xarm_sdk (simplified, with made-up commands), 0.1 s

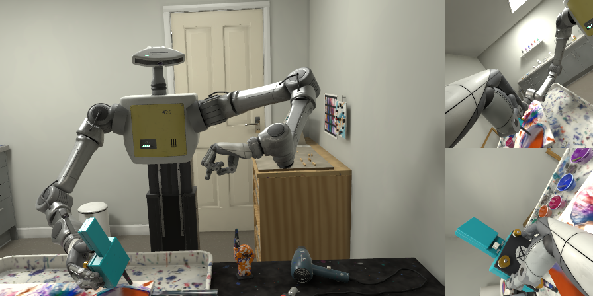R 758 -41 992, 31 94 12, 87 -23 -44, 86, tips 10 1 134, 26 104 137, 7 102 136, -10 103 132. L 564 221 1150, 0 -57 -82, 0 82 -57, 0, tips 23 -48 86, 19 -52 135, 7 -47 80, -11 -43 71. Base. Camera 1649 283 1437, -98 -2 -18, -1 100 -4
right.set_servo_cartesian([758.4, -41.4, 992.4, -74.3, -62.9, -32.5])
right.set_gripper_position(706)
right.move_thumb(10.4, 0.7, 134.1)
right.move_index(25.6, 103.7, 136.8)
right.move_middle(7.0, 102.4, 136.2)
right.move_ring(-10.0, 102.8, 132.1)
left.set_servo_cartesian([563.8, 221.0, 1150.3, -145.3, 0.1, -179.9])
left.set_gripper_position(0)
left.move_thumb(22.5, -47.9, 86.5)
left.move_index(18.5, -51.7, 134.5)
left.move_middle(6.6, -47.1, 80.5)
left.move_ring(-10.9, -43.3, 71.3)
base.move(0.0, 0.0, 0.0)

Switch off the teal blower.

right.set_servo_cartesian([758.6, -40.1, 992.7, -79.1, -62.3, -27.7])
right.set_gripper_position(585)
right.move_thumb(9.4, 57.6, 124.1)
right.move_index(24.5, 82.0, 138.9)
right.move_middle(6.1, 82.6, 134.4)
right.move_ring(-10.2, 93.6, 133.1)
left.set_servo_cartesian([563.4, 221.1, 1150.5, -145.3, 0.1, -179.9])
left.move_thumb(23.0, -48.1, 86.3)
left.move_index(18.8, -51.8, 134.5)
left.move_middle(6.5, -47.1, 80.5)
left.move_ring(-10.9, -43.3, 71.9)
base.move(0.2, -0.1, 0.0)
